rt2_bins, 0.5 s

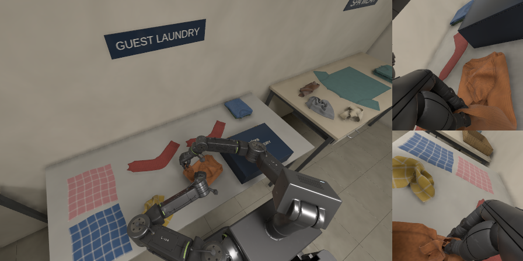R 543 79 148, -15 3 -99, 36 93 -3, 0, tips 15 33 105, 19 45 106, 3 39 105, -10 38 102, -23 40 92. L 419 40 149, 8 1 -100, -80 60 -6, 1, tips 13 -29 105, 18 -42 106, 3 -43 105, -11 -39 102, -24 -40 92. Base. Camera 86 314 1116, 54 -34 -77, -49 -87 5

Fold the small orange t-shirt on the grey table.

0 143 77 125 133 122 141 255 125 117 142 129 136 134 127 132 131 128 128 128 128 128 128 141 82 124 135 134 113 255 128 128 128 128 128 128 128 128 128 128 128 128 128 128 128 128 128 128
